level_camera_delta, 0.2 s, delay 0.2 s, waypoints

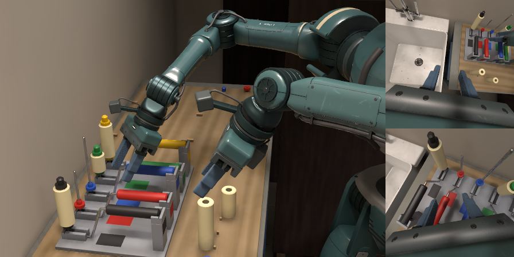R -178 657 1019, -48 84 -25, -47 0 88, 58. L 12 484 714, -52 84 14, 27 0 96, 44. Base. Camera 807, -1 48 88, 100 2 0

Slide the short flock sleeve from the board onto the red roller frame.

R558481502501465499500 L499500500 B500500500
